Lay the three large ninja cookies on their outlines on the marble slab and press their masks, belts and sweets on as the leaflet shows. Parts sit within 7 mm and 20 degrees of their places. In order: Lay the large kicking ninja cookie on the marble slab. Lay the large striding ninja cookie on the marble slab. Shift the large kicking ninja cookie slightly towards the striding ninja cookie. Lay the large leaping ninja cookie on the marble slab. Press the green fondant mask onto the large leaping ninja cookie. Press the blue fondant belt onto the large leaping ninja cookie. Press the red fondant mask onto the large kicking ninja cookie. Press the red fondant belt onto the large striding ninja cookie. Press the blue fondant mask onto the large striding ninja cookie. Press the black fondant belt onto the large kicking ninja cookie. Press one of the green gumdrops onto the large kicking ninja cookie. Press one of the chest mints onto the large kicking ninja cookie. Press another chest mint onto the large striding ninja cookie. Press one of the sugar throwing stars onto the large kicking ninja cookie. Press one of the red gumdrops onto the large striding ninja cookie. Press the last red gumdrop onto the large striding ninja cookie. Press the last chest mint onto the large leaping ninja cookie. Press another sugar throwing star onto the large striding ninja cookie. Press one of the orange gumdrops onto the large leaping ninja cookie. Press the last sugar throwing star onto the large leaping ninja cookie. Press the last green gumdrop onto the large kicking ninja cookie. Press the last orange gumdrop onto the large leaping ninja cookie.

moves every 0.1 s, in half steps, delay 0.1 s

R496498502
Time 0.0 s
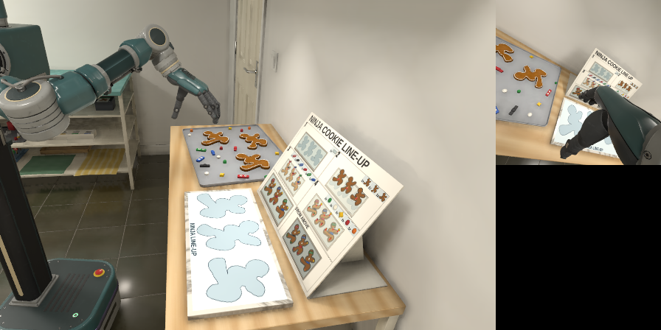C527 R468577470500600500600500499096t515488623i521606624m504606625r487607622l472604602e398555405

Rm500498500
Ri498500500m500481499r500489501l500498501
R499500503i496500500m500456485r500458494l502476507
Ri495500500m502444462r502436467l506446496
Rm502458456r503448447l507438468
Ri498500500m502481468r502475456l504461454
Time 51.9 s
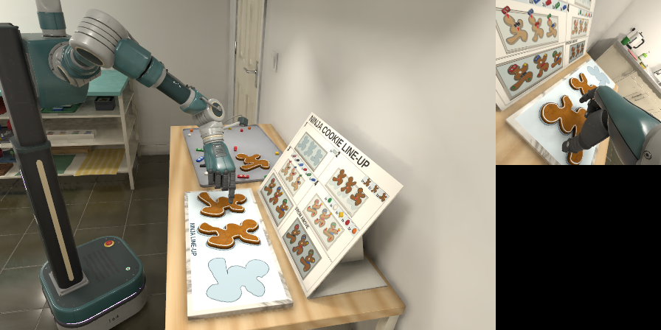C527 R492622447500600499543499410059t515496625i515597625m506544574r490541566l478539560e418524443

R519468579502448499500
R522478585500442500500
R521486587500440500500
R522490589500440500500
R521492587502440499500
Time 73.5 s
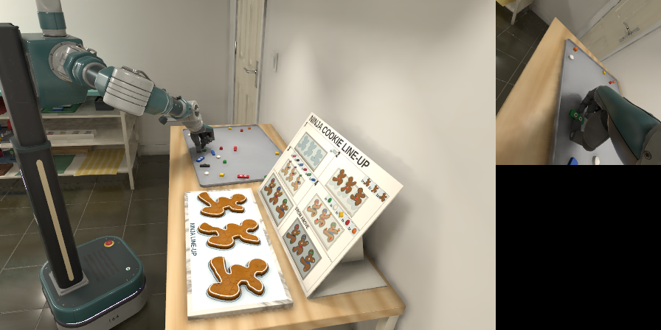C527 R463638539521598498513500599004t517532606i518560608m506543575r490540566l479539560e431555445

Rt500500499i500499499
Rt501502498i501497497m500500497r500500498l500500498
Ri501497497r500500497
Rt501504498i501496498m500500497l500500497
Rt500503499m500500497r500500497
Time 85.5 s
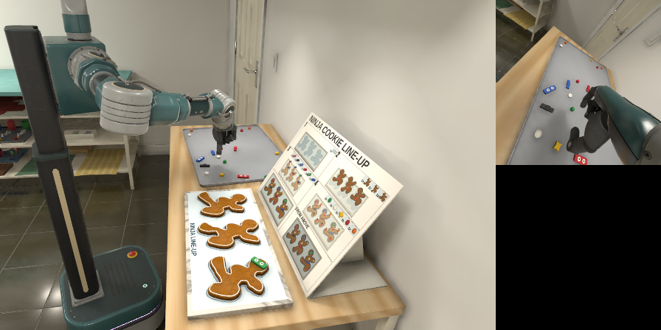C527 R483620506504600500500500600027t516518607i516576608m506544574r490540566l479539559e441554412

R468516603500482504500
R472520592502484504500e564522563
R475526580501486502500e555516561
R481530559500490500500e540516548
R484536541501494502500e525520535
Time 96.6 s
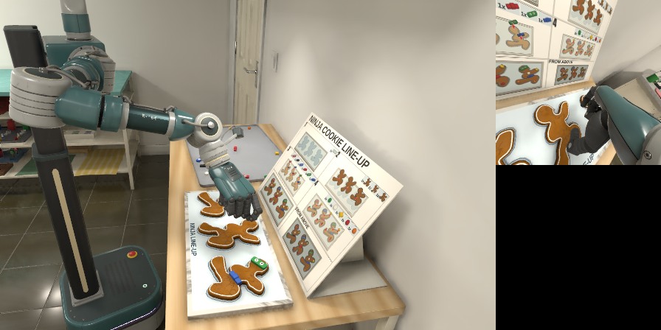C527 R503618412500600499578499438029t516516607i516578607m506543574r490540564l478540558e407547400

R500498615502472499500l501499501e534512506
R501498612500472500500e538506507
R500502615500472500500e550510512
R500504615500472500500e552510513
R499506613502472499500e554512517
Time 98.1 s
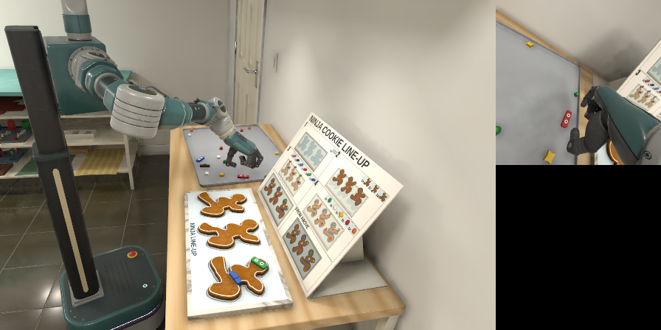C527 R504629489500600500600500498029t516516607i516578607m506543574r490540566l479539560e446557416

R496514502
hold
hold
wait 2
R497498499
R497496497
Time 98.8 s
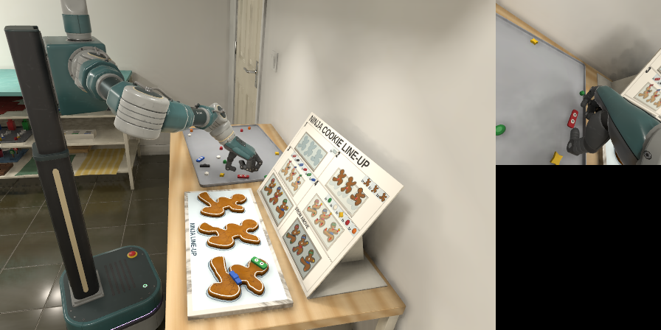C527 R504632490500600500600500499029t516516607i516578607m506543574r490540566l479539560e447558417

hold
hold
hold
R500508500500498500500
R503518501
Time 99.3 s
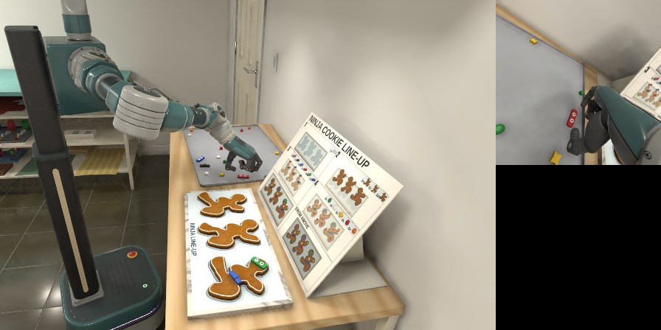C527 R504632489500600500600500499029t516516607i516578607m506543574r490540566l479539560e447558417

R504524498500498500500
R503522501
R500518500499498498500
R498512501
hold
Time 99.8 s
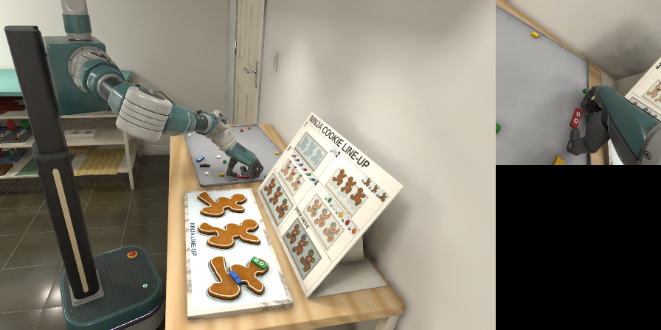C527 R505638489500600500600500501029t516516607i516578607m506543574r490540566l479539560e448559418

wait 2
Rt501505499i501495500
hold
Rt501505500
Rt500503500i500495500
Rt500498500i500499500
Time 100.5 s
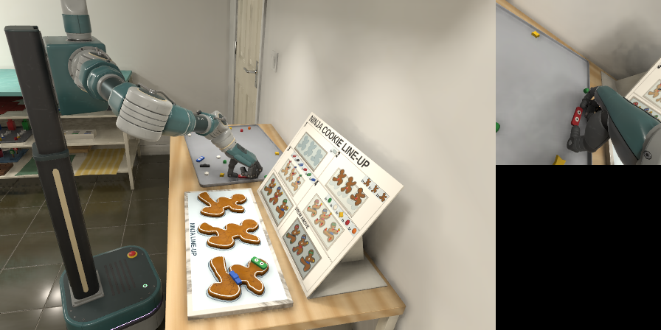C527 R505638489500600500600500501022t517521606i517573608m506543574r490540566l479539560e448559418

Rt500500499i500497499m500500498r500500499l500500499
Rt500502500m500500497r500500497l500500497
Rt500504499i500497499m500500497
R496500502m500500497r500500497
Rt500504499i500496499m500500497r500500497l501501498
Rm500500497l501501498
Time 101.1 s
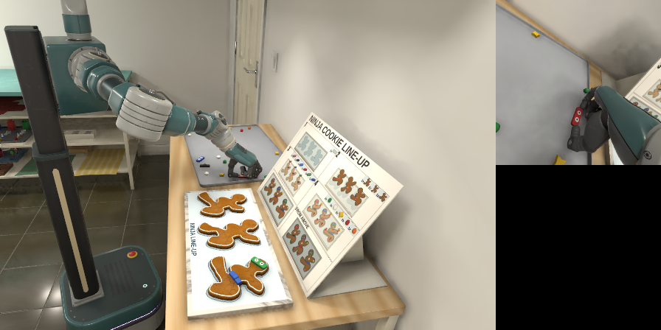C527 R505638489500600500600500501021t516521606i517572607m506544571r490540563l479539557e448559418

Rm500500497r500500497l501501498
Rm500500497r500501497l500500498
R498492501
R498478501m500501498l500500498
R497460495500504500500
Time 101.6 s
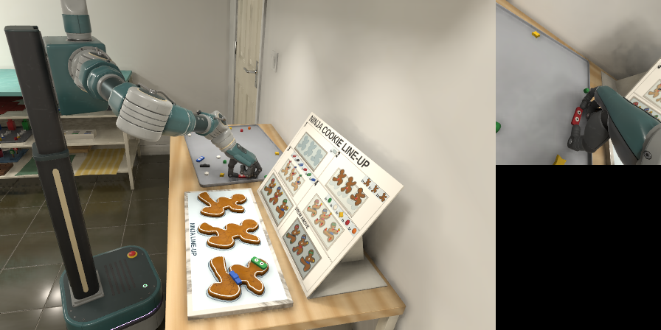C527 R505638489500600500600500501020t516522606i517571607m506544566r490541559l479540554e448559418

R496446486500510500500m500501499r499501499l500501499
R495442469500518500500
R494446454500526500500
R495456441500534500500
R492464435498538501500
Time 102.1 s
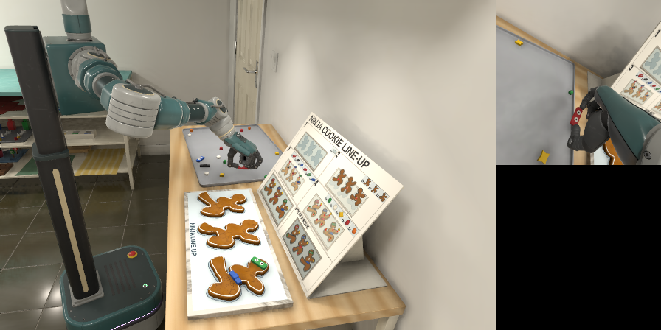C527 R505626483500600500599500489021t516522606i517571607m506545565r490542558l478541552e443556414

R491472434498540501500
R491478434500540500500
R493484433500540500500
R493490433498540501500e475500485
R493500437498538501500
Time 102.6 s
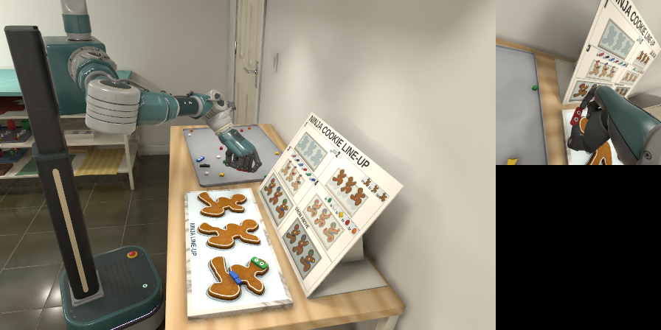C527 R503619466500600501590500455021t516522606i517571607m506545565r490542557l478541552e435553409

R494510443497534499500
R492522455497528499500
R495536469500520500500
R496542482500512500500
R497536493
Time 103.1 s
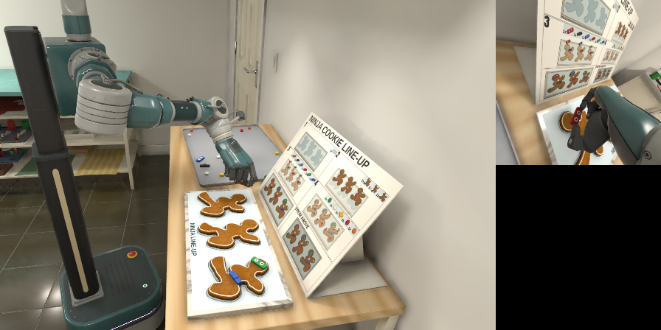C527 R502623452500600500574500433021t516522606i517571607m506545565r490542557l478541552e431553407

R497524499
hold
hold
hold
R498508501500492500500
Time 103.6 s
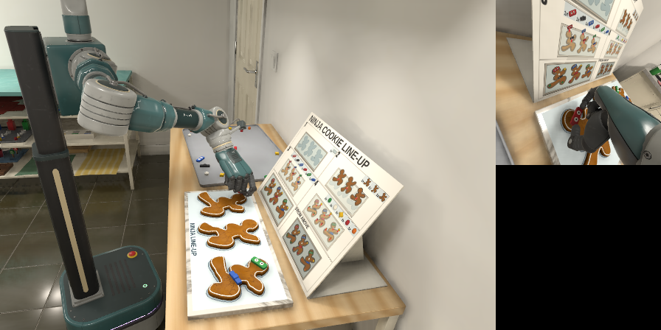C527 R502629451500600500572500431021t516522606i517571607m506545565r490542557l478541552e433553408

R498516501500484500500
R497520499500482500500
R496518500500488500500
R497514499500494500500
R498510501
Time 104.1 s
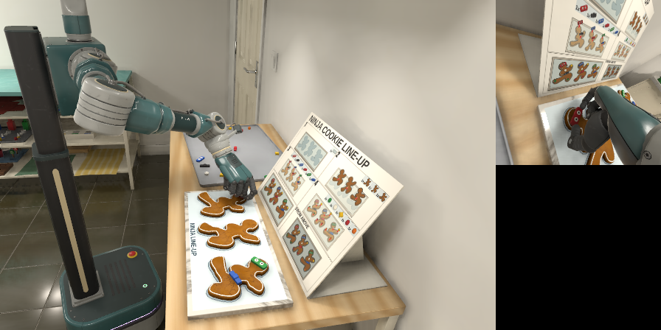C527 R502633451500600500579500439021t516522606i517571607m506545565r490542557l478541552e432552408

hold
R498506501500500500500
hold
hold
Rt500501500i500498500
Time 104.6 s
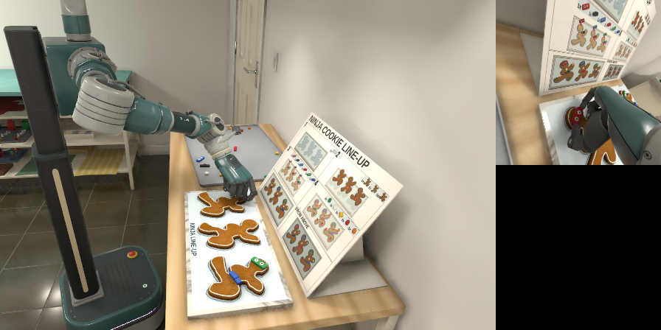C527 R502633451500600500580500440020t516523605i517571607m506545565r490542557l478541552e432552408

R498502501t500500501i500499500
Rt500499500i500501500
R498498501t500498500i500501499
R498488501t499497500i500502499
R496478502t499496501i500503500
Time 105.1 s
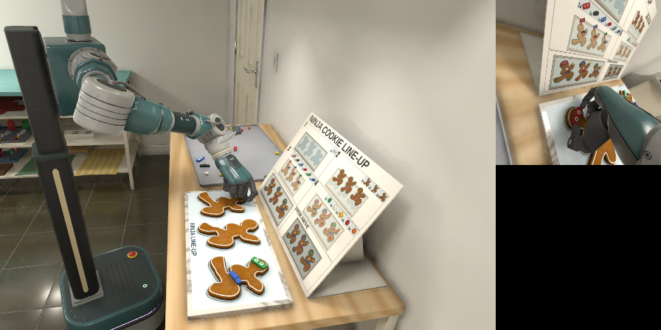C527 R502633451500600500580500440022t516521605i517573607m506545565r490542557l478541552e432552408

R496468502t499496501i499504500m500500502r500500502l500499501
R498464501t500497501m500499505r500500503l501498503
R498466501i499502501m500499507r500499503l500499502
R498476501r500500502l500500502
R498486501t501499500m500500504r500500502l500500502
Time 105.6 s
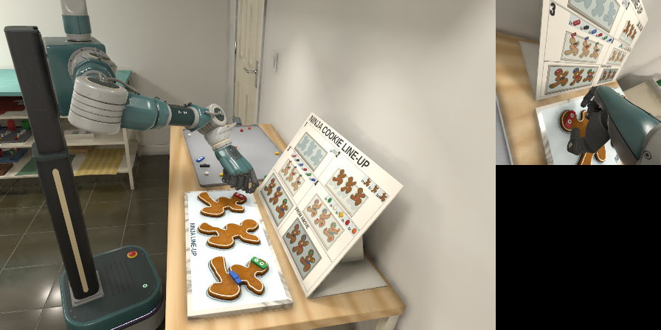C527 R502626451500600500580500440028t515517607i516577607m506544571r490541560l478540555e429551406

Rr500500502
Rt500499500m500500502r500500502
Rr500500502l500500502
Rr500500502
Rr500500502
R496492502t501506500i501495500r500499502l501499502
R497480503t501511500i501490500r500499502e493506494
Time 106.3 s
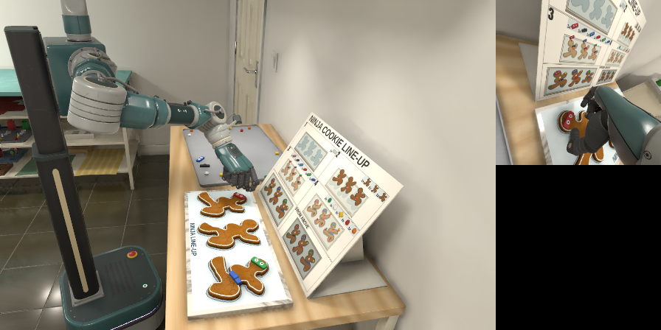C527 R502625451500600500580500440029t516516607i516578608m506544574r490541564l478540558e429551406

R497466512500498500500t500502499i500499499l501500501
R498458529500494500500t500503499i500497499m500500498r500500498l500501498
R494462554500490500500t500499500i500496500m499500500r500500501l500501500
R492470579500486500500i501495500m500500501r500500501
R491480595500482500500t501502500i501496500m500500501r500500501l500499501
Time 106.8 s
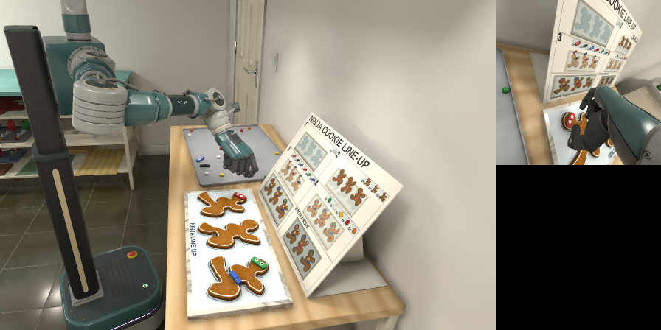C527 R501616459500600500583500444018t516523606i517569608m506544573r490540566l478540559e430552407

R491490608500480500500t500501500i500499500
R489496613500478500500t500503499i500497499m500500499r500500499l501500499
R488502616500478500500t500501500i500499500m500500501l501500500
R489504613500478500500m500500501
R489504615500478500500t500503499i500497499m500500499r500500499l500500499
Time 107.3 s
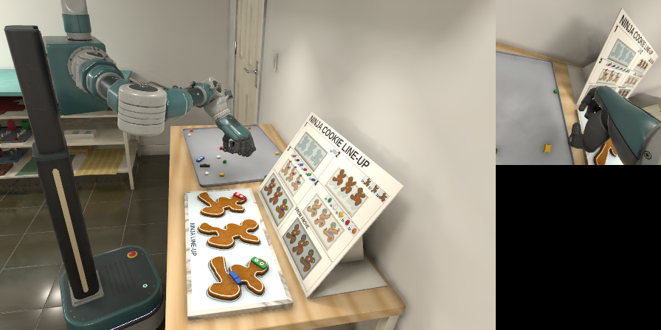C527 R499615487500600500592500460014t517525606i517566607m506544574r490540566l479539559e447556417

R489506613500478500500t500501500i500499500m500500499r500500501l500500501e569514572
R487510614500480500500t501501500i500501500m499500500
R487512614502480499500m500500501r500500501l500500501
R487516614502478499500
R490518611502478499500
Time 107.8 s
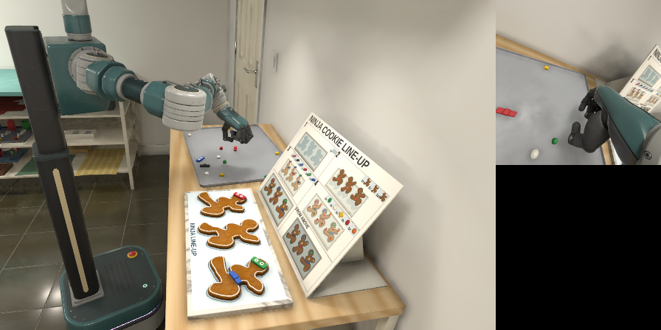C527 R497617517500600500598500478013t518527606i518567607m506543574r490540566l479539560e466561437

R489520609500478500500e540514585
R487526601500480500500
R489528591502484499500
R491534570502488499500
R494538549502490499500
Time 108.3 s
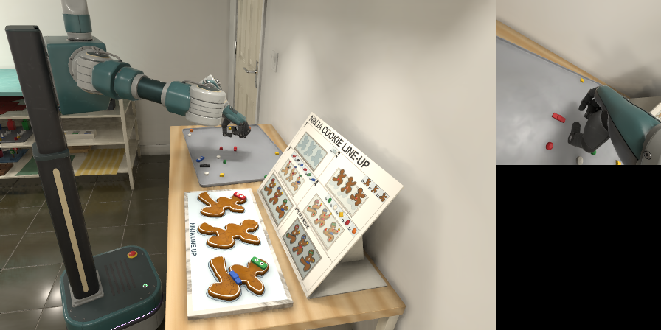C527 R495624543500600500600500495013t518527606i518567607m506543574r490540566l479539560e475566460

R494538529
R496532515500496500500
R498520505
hold
hold
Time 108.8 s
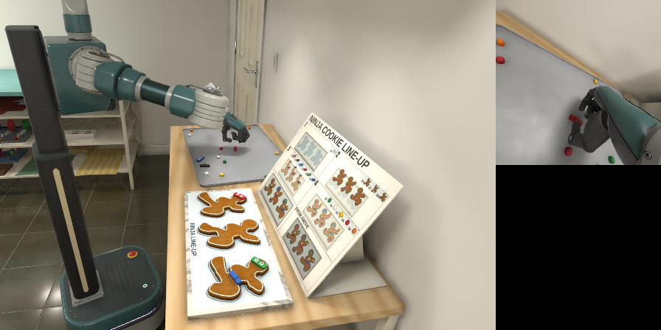C527 R495632548500600500600500499013t518527606i518567607m506543574r490540566l479539560e476571466

hold
R500508500500502500500
R502518499e500502500
R504524498500502500500
R502520499
R499518498
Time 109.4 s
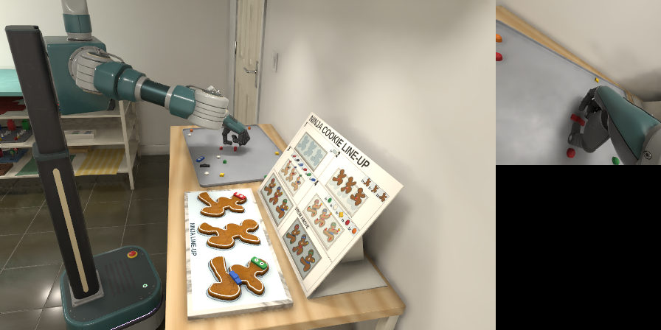C527 R496635548500600500600500498013t518527606i518567607m506543574r490540566l479539560e476571467

R497512499
R497506499
hold
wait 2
Rt500505500i500496500
hold
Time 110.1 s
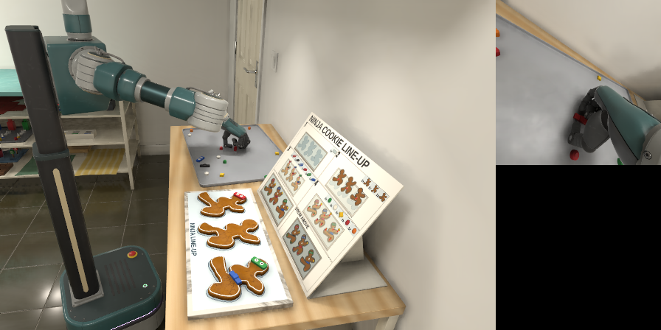C527 R496638548500600500600500498013t518527606i518567607m506543574r490540566l479539560e476573467

Ri500496500
Rt500502500i501495500
hold
Rt500501500i501495500
Rt500502500i500495500
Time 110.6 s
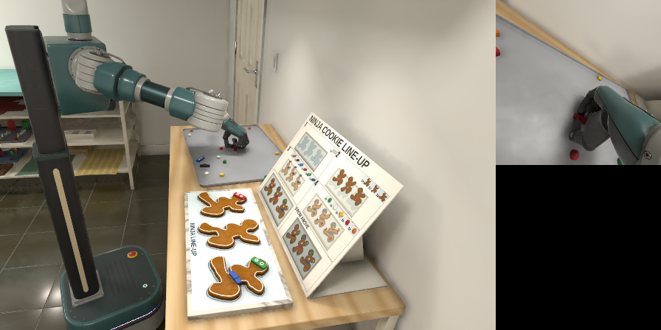C527 R496638548500600500600500498005t518532606i518561608m506543574r490540566l479539560e476573467

Rt500503500
Rt500503500i500495500
Rt500500499i500499499r500500499
R498500501t501502498i501497498m500500497r500500497l501500497
hold
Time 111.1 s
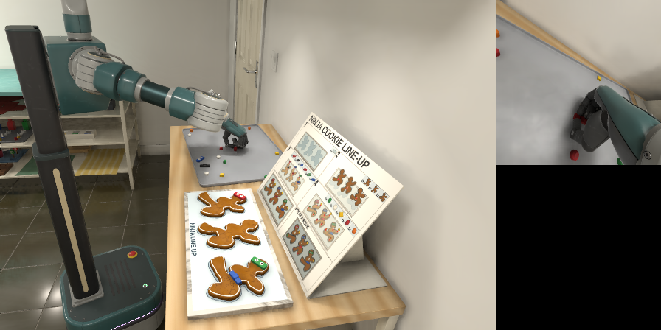C527 R496638548500600500600500498001t518534607i518556608m506543574r490540566l479539560e476573467

Rt500504498i500496498m500500497r500500497
Ri500496499m500500497r500500497l501500497
Rm500500497r500500497
Rt500503499i501496498m500500497r500500497
Rm500500497r500500497l500501498
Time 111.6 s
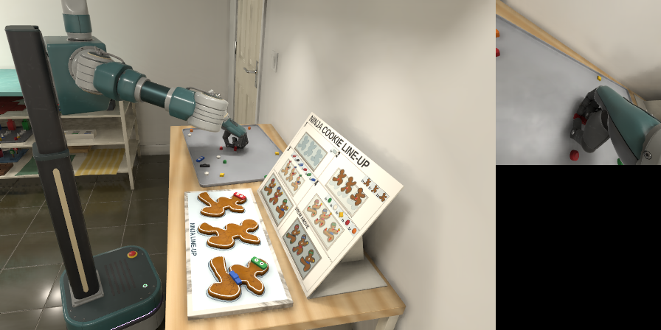C527 R496638548500600500600500498000t518534606i519556608m506544569r490540562l479539555e476573467

R497492499
R497480499m500500497r500501498
R498466490m500501498l500501499
R496460473500498500500
R498458448500494500500
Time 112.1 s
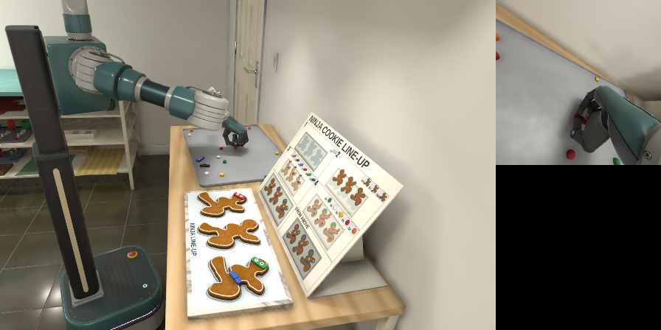C527 R496635547500600500600500498001t518534606i519556608m507544565r490540559l479540553e476571465

R498464424500490500500r499501499e478468413
R498470406500488500500e464466393
R498476395500486500500e448470383
R500480390500486500500e434472381
R499486388500486500500e422470384
